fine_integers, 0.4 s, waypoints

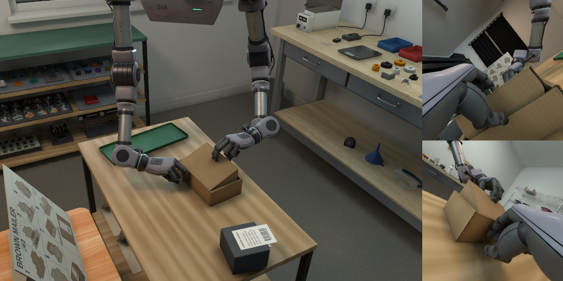R 327 31 808, -5 59 -81, 4 81 59, 15, tips 15 32 124, 22 62 125, 5 62 125, -11 40 66, -27 38 60. L 279 172 875, 42 -50 -76, -48 58 -66, 41, tips 15 -17 124, 23 -73 125, 5 -73 125, -11 -40 63, -27 -38 57. Base. Camera 1490 190 1742, -84 -4 -54, -7 100 4
32699,3149,80755,-309,-29339,-9501,1491,1481,3191,12441,2178,6197,12539,500,6166,12515,-1130,4010,6622,-2706,3773,5979,27880,17234,87505,-9260,25768,-9602,4140,1503,-1680,12426,2285,-7316,12495,500,-7324,12509,-1136,-4002,6323,-2710,-3760,5665,0,0,0

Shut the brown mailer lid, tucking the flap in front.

32645,3086,80673,-307,-29340,-9500,1496,1469,3148,12484,2164,6228,12547,500,6185,12523,-1147,4008,6566,-2712,3775,5918,27009,18172,87105,-9696,27214,-7057,4526,1501,-1482,12432,2298,-7564,12520,500,-7576,12543,-1130,-4001,6380,-2705,-3761,5730,9,38,0
